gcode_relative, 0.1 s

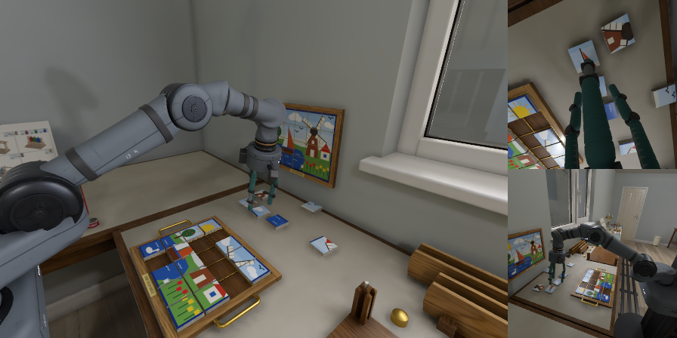R 703 96 44, 5 21 -98, 96 27 11, 70. Base. Camera 218 -410 431, 63 68 -37, 73 -68 -1

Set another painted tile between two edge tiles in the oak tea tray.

G91 G1 X0.1 Y-0.5 Z-3.5
